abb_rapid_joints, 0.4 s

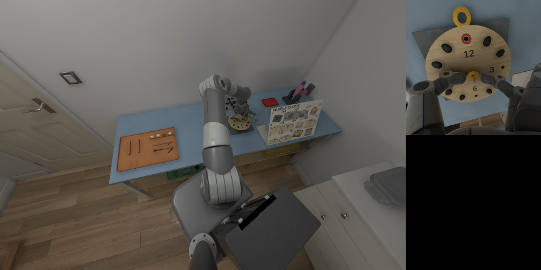R joints 27 73 -43 75 33 53 31, 435 -554 57, -8 -13 -99, -53 -83 16, 28, tips 0 -27 158, 30 125 157, 0 25 160, -30 124 157. Torso joints 883. Base. Head -34 57. Camera -1 117 939, 46 -31 -83, -56 -83 0
MoveAbsJ [27.3,73.4,-42.5,75.1,32.6,53.4,30.9], vmax, fine, tool0;
g_MoveTo 28.4;
Set_thumb [0.0,-27.0,157.9];
Set_index [30.3,125.1,156.7];
Set_middle [0.0,24.7,160.3];
Set_ring [-30.3,124.2,156.9];
Set_torso [882.7];
Set_base [0.0,0.0,0.0];
Set_head [-33.9,56.6];

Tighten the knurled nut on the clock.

MoveAbsJ [27.3,73.5,-42.7,74.9,32.6,53.6,31.4], vmax, fine, tool0;
g_MoveTo 15.6;
Set_thumb [0.0,-20.9,157.9];
Set_index [30.3,124.4,157.0];
Set_middle [0.0,16.9,160.3];
Set_ring [-30.3,124.4,156.7];
Set_head [-33.8,56.6];
